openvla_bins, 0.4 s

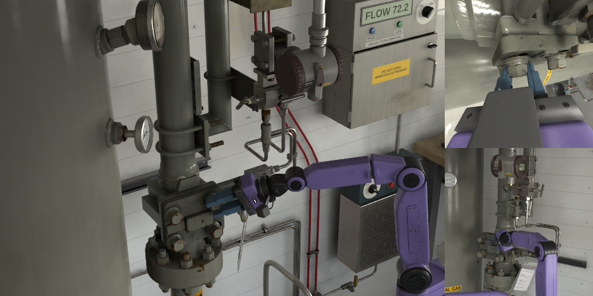R -20 146 1848, -91 33 25, 41 67 61, 31. Camera 2285, -3 -89 -46

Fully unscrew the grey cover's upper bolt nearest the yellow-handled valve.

129 128 128 132 131 123 57
